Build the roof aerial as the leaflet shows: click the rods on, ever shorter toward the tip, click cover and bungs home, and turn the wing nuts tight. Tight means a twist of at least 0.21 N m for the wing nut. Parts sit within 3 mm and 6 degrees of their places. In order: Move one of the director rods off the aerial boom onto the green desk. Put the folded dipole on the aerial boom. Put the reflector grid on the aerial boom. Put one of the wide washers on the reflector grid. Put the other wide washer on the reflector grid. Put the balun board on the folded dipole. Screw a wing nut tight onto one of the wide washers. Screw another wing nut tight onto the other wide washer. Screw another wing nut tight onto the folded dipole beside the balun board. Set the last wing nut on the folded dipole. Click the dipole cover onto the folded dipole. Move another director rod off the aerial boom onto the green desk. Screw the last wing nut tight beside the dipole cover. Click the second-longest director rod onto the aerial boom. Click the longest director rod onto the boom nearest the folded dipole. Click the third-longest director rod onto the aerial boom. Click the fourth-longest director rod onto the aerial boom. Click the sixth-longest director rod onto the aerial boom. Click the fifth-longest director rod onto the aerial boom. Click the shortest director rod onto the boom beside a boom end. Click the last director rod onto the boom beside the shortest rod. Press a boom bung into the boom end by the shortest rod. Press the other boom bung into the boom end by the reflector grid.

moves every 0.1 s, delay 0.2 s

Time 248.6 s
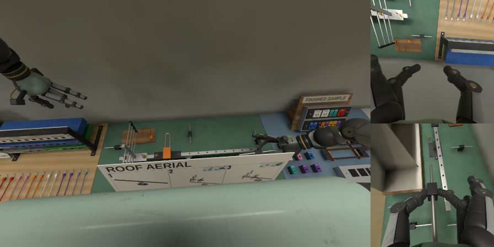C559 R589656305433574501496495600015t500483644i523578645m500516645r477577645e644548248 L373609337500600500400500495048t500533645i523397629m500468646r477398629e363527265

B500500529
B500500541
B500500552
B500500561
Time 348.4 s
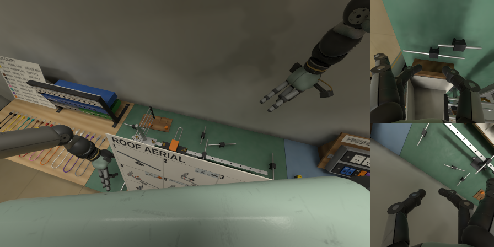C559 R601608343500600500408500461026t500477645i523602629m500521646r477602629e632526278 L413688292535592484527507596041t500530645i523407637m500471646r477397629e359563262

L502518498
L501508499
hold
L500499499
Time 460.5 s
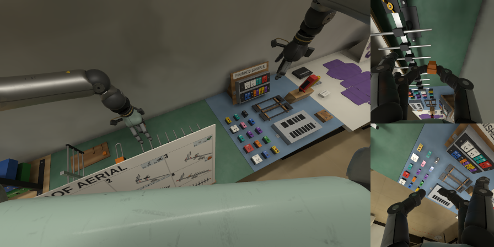C559 R609609383500600500544500590027t500477645i523593637m500521646r477602629e604527309 L451652336519598509473497596013t500516644i523424646m500485646r477424645e379554293

L560511509501498500500t500483493i500499499m500528486r500499500e552513530
L560511508e555514526
R499499498 L560511509501499500500r500500499e556513521
L560512509501499500500t500479491i500499500m500532482e559513517
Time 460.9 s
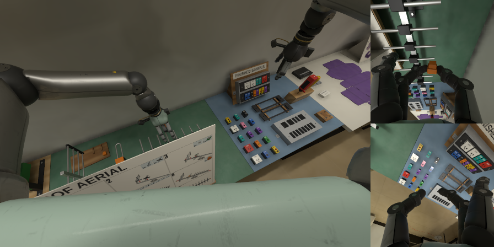C559 R609609382500600500544500590027t500477645i523593637m500521646r477602629e604527309 L478658340519598509471497596013t500516644i523424646m500485646r477423646e400559308

L560512509501498500500t500483493m500528486e561513512
L560513509t500479491m500532482r500499500e563514507
L559514509501498499500t500476488m500537477e564514502
L557517508500498499500t500473486m500541473
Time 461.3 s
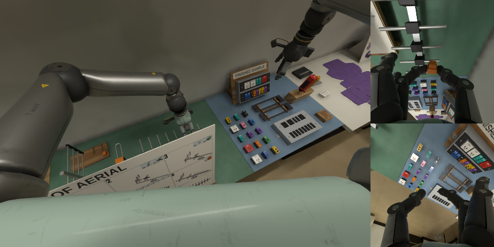C559 R609609382500600500544500590027t500477645i523593637m500521646r477602629e604527309 L504663344518598510469496595013t500516644i523423645m500485646r477424645e426564316

L553521508501496500500t500470483m500544469
L545525507501495500500t500468481m500547464
L532528504501495499500
L517528502501495499500
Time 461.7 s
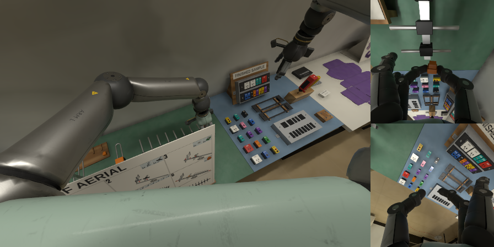C559 R608609382500600500544500590027t500477645i523593637m500521646r477602629e603527309 L529672349518598510465497594013t500516644i523423645m500485646r477423645e453571314

L504524499
L495517497501499500500
L494508497t500470483m500545467
Lt500475487i500503501m500540474r500503501
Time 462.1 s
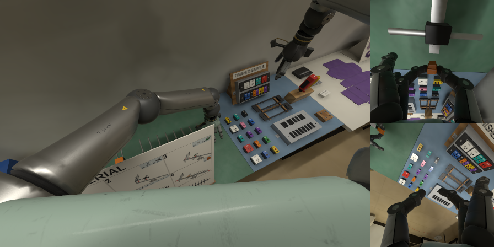C559 R608609383500600500544500590027t500477645i523593637m500521646r477602629e603527309 L539683350518598511459497591013t500516644i523423645m500485646r477423645e468579308

L498499499t500481492i500505502m500533482r500505502
Lt500486495i500504501m500526488r500504501
Li500501500r500501500
Lt500485494i500498499r500498499
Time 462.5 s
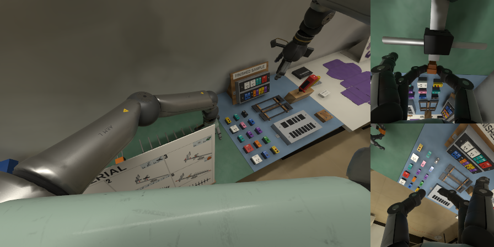C559 R608609383500600500544500590027t500477645i523593637m500521646r477602629e603527309 L538686350518598512459496591013t500516644i523425646m500485646r477425646e468580308

L497498498
L496498498t500485494i500497499m500524488r500497499
hold
hold
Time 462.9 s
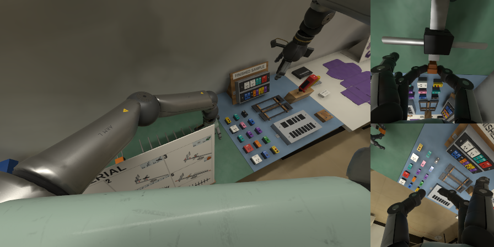C559 R608609383500600500544500590027t500477645i523593637m500521646r477602629e603527309 L538686350517598512459496591014t500517645i523425646m500485646r477425646e467580308

L498499499499498498500
L497498498498497497500
L495499497
L494499496
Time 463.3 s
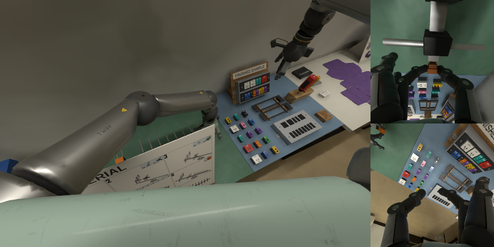C559 R608609383500600500544500590027t500477645i523593637m500521646r477602629e603527309 L537686350518598512458497591014t500517645i523424646m500485646r477424646e466581308

L494499496500500499500
L494499497
L495499497
L494499497
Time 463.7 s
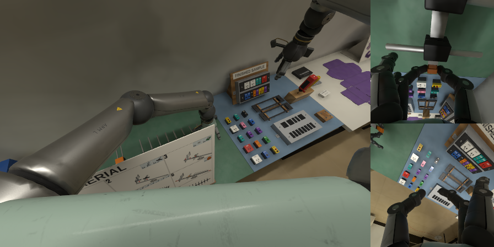C559 R608609383500600500544500590027t500477645i523593637m500521646r477602629e603527309 L536686349520597511456499590014t500517645i523424646m500485646r477424646e462581309

L493499496
L492499496t500482492i500499499m500528485r500499499
L492499496t500479490m500532482
L491500496t500476488m500536478
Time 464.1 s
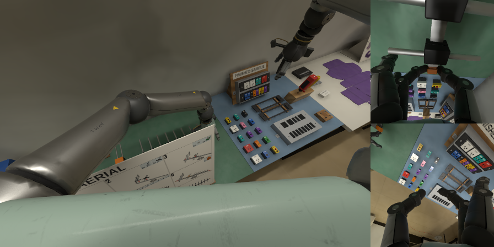C559 R608609382500600500544500590027t500477645i523593637m500521646r477602629e603527309 L534686348521597511456499590014t500517645i523424646m500485646r477424646e459581310

Lt500473486i500499500m500540474r500499500
L492500496t500470484m500543470
Lt500469482m500544468
hold
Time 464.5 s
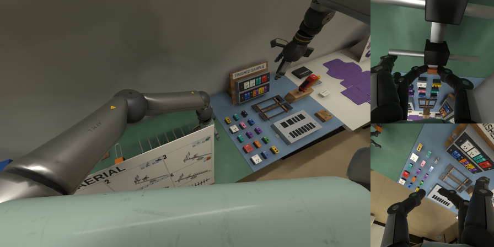C559 R608609382500600500544500590027t500477645i523593637m500521646r477602629e603527308 L533685348521597511456499590013t500517645i523423645m500486646r477423645e457581310

L492500496t500470483m500543469
L491500495
L489500495
L488500494
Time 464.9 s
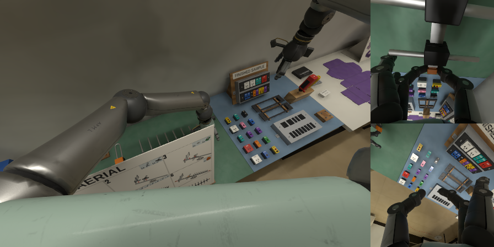C559 R608609382500600500544500590027t500477645i523593637m500521646r477602629e603527308 L533685347522597511456500590013t500516644i523422645m500486646r477422645e457581310

L488501494
hold
L488502494
hold
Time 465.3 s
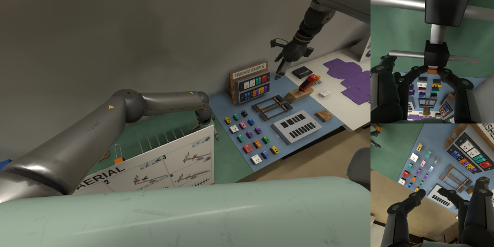C559 R608609382500600500544500590027t500477645i523593637m500521646r477602629e602527308 L533685347522597511457500590013t500516644i523422645m500486646r477422645e455581310

L489502495
L491501496
L493500497
L496500498
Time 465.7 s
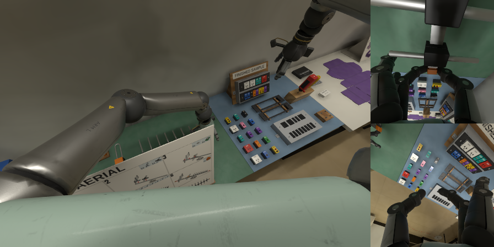C559 R608609382500600500544500590027t500477645i523593637m500521646r477602629e602527308 L533685347522597511457500590013t500516644i523422645m500486646r477422645e455581310

L497499498
L497499498
hold
hold
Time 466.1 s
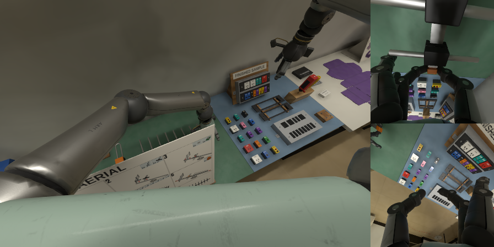C559 R608609382500600500544500590027t500477645i523593637m500521646r477602629e603527309 L534685348521597511456500590013t500516644i523422645m500486646r477422645e458581310

L500499500
L503499501
L506499502t500472485i500501500m500541473r500501500
L506499502t500471484m500543471
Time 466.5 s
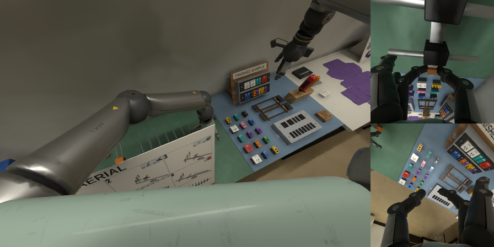C559 R608609382500600500544500590027t500477645i523593637m500521646r477602629e603527309 L534686348520597510456500590013t500516644i523422645m500485646r477422645e460581310

L503499500t500476488i500502501m500537478r500502501
Lt500481491i500504502m500529484r500504502
Lt500486494i500503501m500522489r500503501
Li500501500r500501500
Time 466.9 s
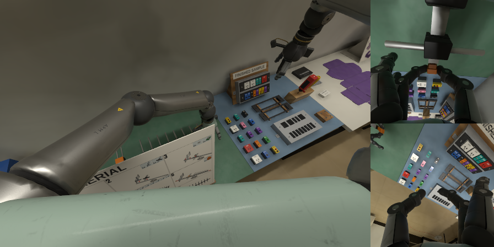C559 R608609383500600500544500590027t500477645i523593637m500521646r477602629e603527309 L537686349520597510456499590013t500516644i523423645m500485646r477424645e463581309

Li500498499m500524489r500498499
Lt500485494m500525488r500497499
hold
L497498498500500499500
L494497497500501498500
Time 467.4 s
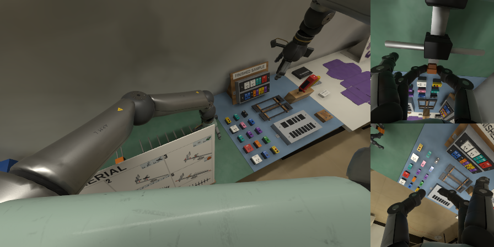C559 R608609383500600500544500590027t500477645i523593637m500521646r477602629e603527309 L537686349520597511456499590014t500516644i523425646m500485646r477424646e463581309

L493497497
L494498497
L495499496
L493499496t500483492i500498499m500528486r500499500
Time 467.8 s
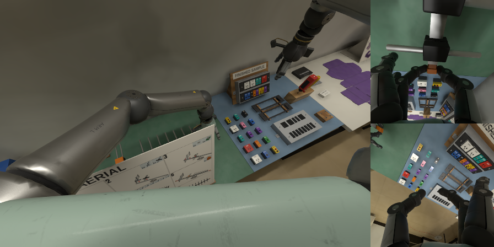C559 R608609383500600500544500590027t500477645i523593637m500521646r477602629e603527309 L535685349522597510457500590014t500516644i523424646m500485646r477423645e460581310

L492499496t500479490m500532482
L490500495t500476488m500536479
L489499495t500473486m500539475
L488499494t500470483m500542471
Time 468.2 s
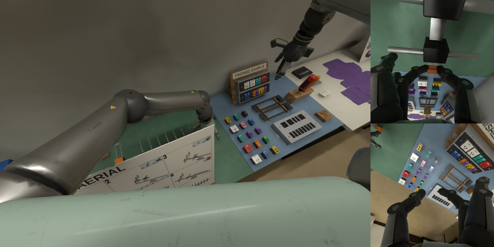C559 R608609382500600500544500590027t500477645i523593637m500521646r477602629e603527308 L534685348523597510457500590014t500517645i523423645m500485646r477422645e457581310

Lt500468481m500545467
Lm500544468
Lt500469482m500543469
hold
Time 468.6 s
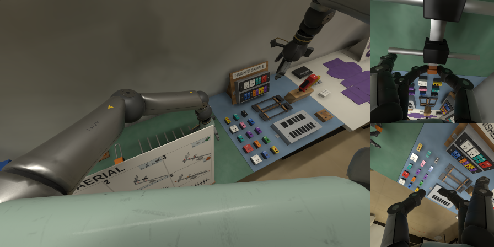C559 R608609382500600500544500590027t500477645i523593637m500521646r477602629e602527308 L533685347524597511457500590013t500517645i523422645m500486646r477422645e455581310

L489500495m500542470
L494500498
L499499500
L502499501
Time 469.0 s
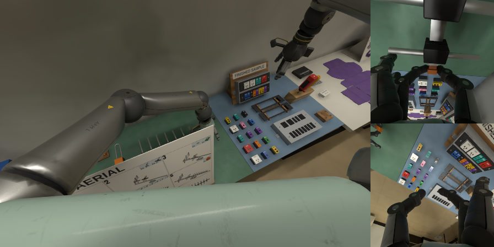C559 R607609382500600500544500590027t500477645i523593637m500521646r477602629e602527308 L534685347524597511457500590013t500516644i523422645m500486646r477422645e455581310

L503499501m500544469
Lt500472484i500501501m500542471
Lt500477488i500503501m500535479r500502501
Lt500483492i500505502m500528486r500504501
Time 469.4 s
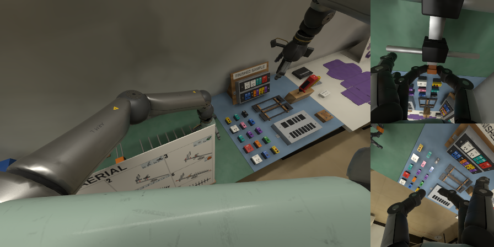C559 R608609383500600500544500590027t500477645i523593637m500521646r477602629e604527309 L536685349522597510457500590013t500516644i523422645m500485646r477422645e461581310

Lt500486494i500503501m500523489r500503501
Lt500485494i500499500m500524489r500501500
Lm500524488r500498499
hold
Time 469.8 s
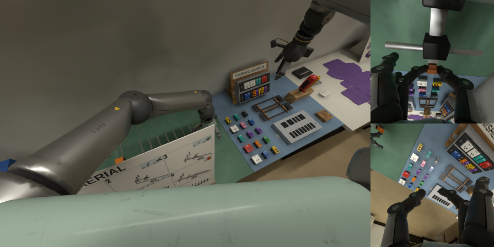C559 R608609382500600500544500590027t500477645i523593637m500521646r477602629e603527309 L536685349522597510457500590014t500517644i523426646m500485646r477426646e461581309

L499500498499500500500
L499501498499500499500
L497501497
L494500497t500484493i500499499r500499500
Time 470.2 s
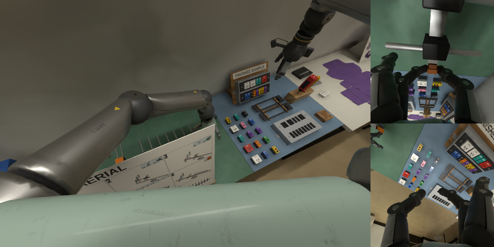C559 R608609383500600500544500590027t500477645i523593637m500521646r477602629e603527309 L536685349522597510457501590014t500517644i523424646m500485646r477424646e462581309

L494499497
L495498496
L494499496
L493500496t500480491m500530484
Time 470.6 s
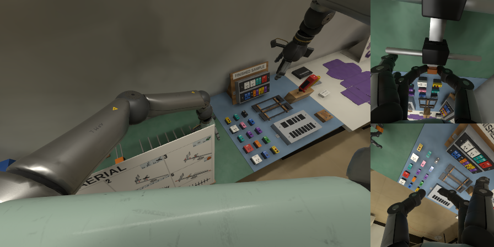C559 R608609383500600500544500590027t500477645i523593637m500521646r477602629e603527309 L535686348523597509457501590014t500517644i523423645m500485646r477423645e459582310

L493500496t500477489m500534480
L492500496t500474487m500538476
Lt500471484m500542471
Lt500468481m500545467
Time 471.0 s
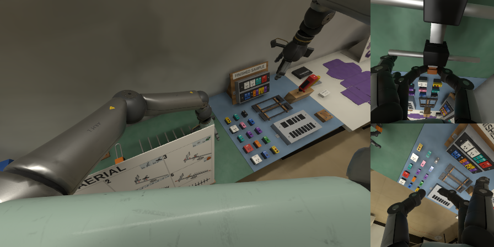C559 R608609382500600500544500590027t500477645i523593637m500521646r477602629e603527309 L534685348524597510457501590013t500517644i523423645m500486646r477423645e456582310

Lt500467480m500546465
hold
Lt500468481m500546466
L491500496
L489501495
L489501495
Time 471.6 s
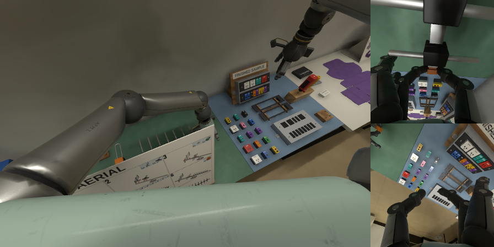C559 R608609382500600500544500590027t500477645i523593637m500521646r477602629e603527308 L534685347524597510457502590013t500516644i523423645m500486646r477423645e455582310

L488501494
hold
L489502495
hold
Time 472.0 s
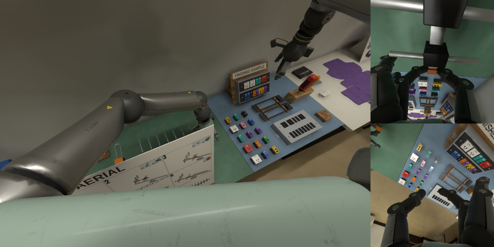C559 R608609382500600500544500590027t500477645i523593637m500521646r477602629e602527308 L533685347524596510457502590013t500516644i523423645m500486646r477423645e454582310

hold
L491502496
L494501497
L496500498
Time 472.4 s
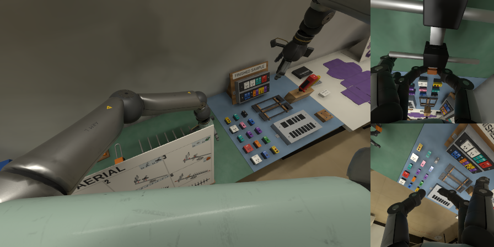C559 R608609382500600500544500590027t500477645i523593637m500521646r477602629e602527308 L533685347525596510457502590013t500516644i523423645m500486646r477423645e454582310

L498500499
hold
hold
hold
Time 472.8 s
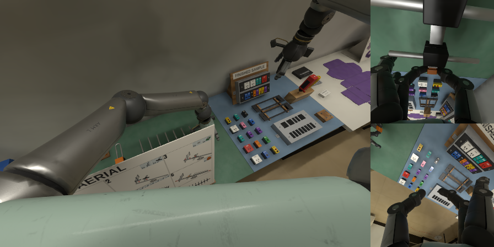C559 R608609382500600500544500590027t500477645i523593637m500521646r477602629e603527309 L534686348524597509457502590013t500516644i523423645m500486646r477423645e457582310

L501500500
L504499501
L506499502t500470483m500544468
L505499502t500475487i500503502m500538476r500503501
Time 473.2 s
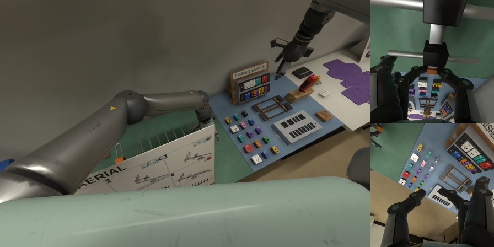C559 R608609382500600500544500590027t500477645i523593637m500521646r477602629e603527309 L534686348523597509457502590013t500516644i523423645m500486646r477423645e458582310

L503499500t500480491i500505502m500531483r500504502
Lt500485494i500504502m500524488r500503501
Li500501500r500501500
Li500498499m500525488r500498499
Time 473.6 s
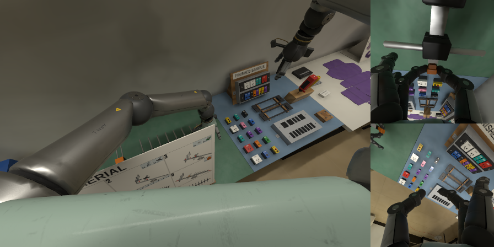C559 R608609383500600500544500590027t500477645i523593637m500521646r477602629e603527309 L537686349523597509457502590013t500516644i523425646m500485646r477425646e462582309

hold
Li500497499r500497499
hold
L497498497
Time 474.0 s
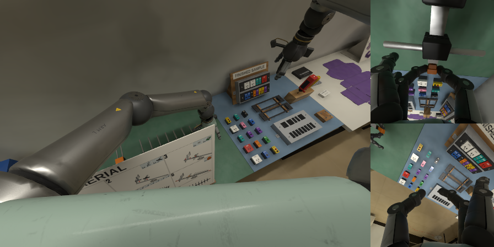C559 R608609383500600500544500590027t500477645i523593637m500521646r477602629e603527309 L537686349523597509457501590014t500517644i523425646m500485646r477424646e462582309

L494497496
L493497496
L494498497
L494499497
L494499497
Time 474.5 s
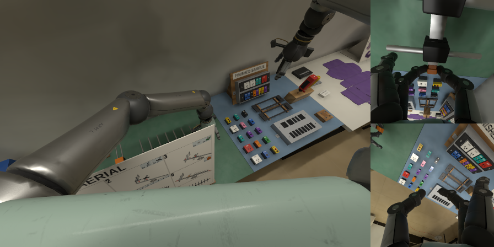C559 R608609383500600500544500590027t500477645i523593637m500521646r477602629e603527309 L535685349523597510457501590014t500517644i523423645m500485646r477423646e459582310

L493498496t500480491i500499500m500530484e498497502
L492499496t500477489m500534480
L491499496499499501500t500474486m500538475
L490499495t500471484m500542471
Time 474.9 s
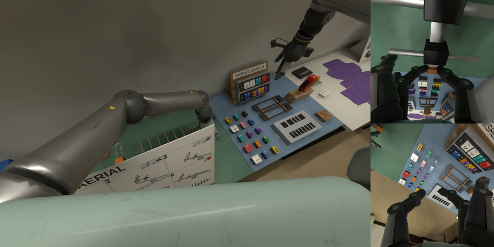C559 R608609382500600500544500590027t500477645i523593637m500521646r477602629e603527309 L534685348523597510457501590014t500517644i523423645m500485646r477423646e457581310

Lt500468481m500545467
L491499496500500501500t500467480m500546465
hold
Lm500546466
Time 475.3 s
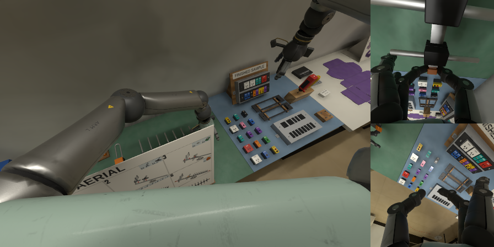C559 R608609382500600500544500590027t500477645i523593637m500521646r477602629e602527308 L533685347524597509457502590013t500517644i523422645m500486646r477423646e455581310

hold
L490500495
L489500495
L488500495
hold
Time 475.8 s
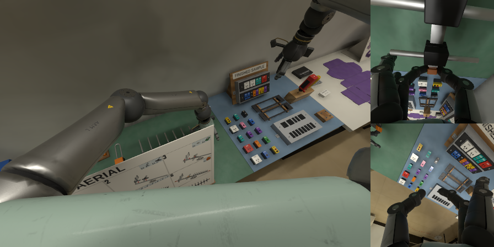C559 R608609382500600500544500590027t500477645i523593637m500521646r477602629e602527308 L533685347524597509457502590013t500516644i523422645m500486646r477423646e455581310

L488501494
hold
hold
L488502495
L490501495
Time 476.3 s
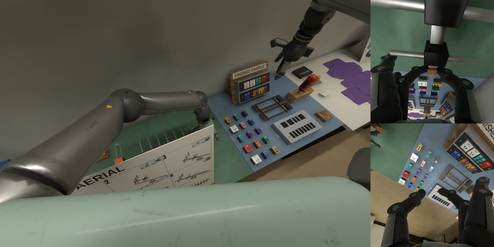C559 R607609382500600500544500590027t500477645i523593637m500521646r477602629e602527308 L533685347524597510457502590013t500516644i523422645m500486646r477423646e454581310

L492500496
L494499497
L495499498
hold
hold
